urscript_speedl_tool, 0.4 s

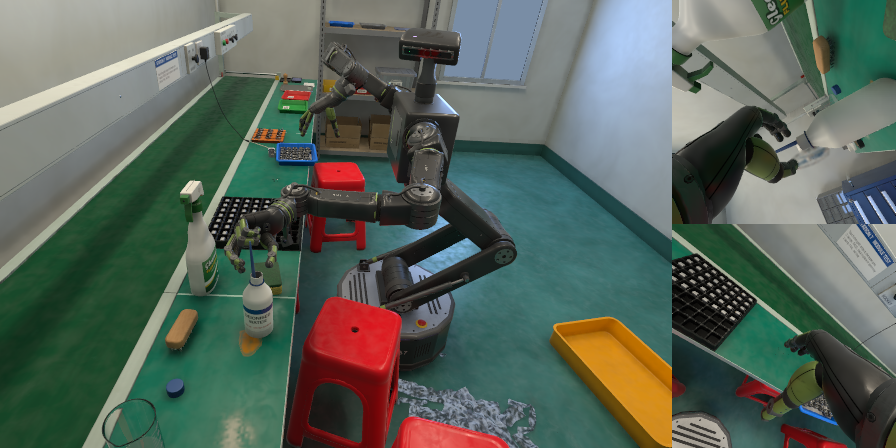R -27 445 1326, 0 100 0, -100 0 -2, 96, tips 15 -12 123, 21 106 124, 4 106 125, -13 107 122, -28 104 102. L -130 482 636, 22 10 -97, 97 4 22, 37, tips 15 -21 124, 24 -73 126, 7 -73 126, -10 -40 65, -22 -40 59. Camera 653, 3 52 86, 100 -6 0

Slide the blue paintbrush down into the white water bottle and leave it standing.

speedl(in_tool([0.000, 0.000, 0.000, 0.00, 0.00, 0.00]), a=5) # right
rq_move(0) # right
set_thumb([0.000, 0.000, 0.000]) # right
set_index([0.000, 0.000, 0.000]) # right
set_middle([0.000, 0.000, 0.000]) # right
set_ring([0.000, 0.000, 0.000]) # right
set_little([0.000, 0.000, 0.000]) # right
speedl(in_tool([-0.005, -0.001, -0.037, 0.00, 0.00, 0.00]), a=5) # left
rq_move(157) # left
set_thumb([0.000, 0.000, 0.000]) # left
set_index([0.000, 0.000, 0.000]) # left
set_middle([0.000, 0.000, 0.000]) # left
set_ring([0.000, 0.000, 0.000]) # left
set_little([0.002, 0.003, 0.003]) # left
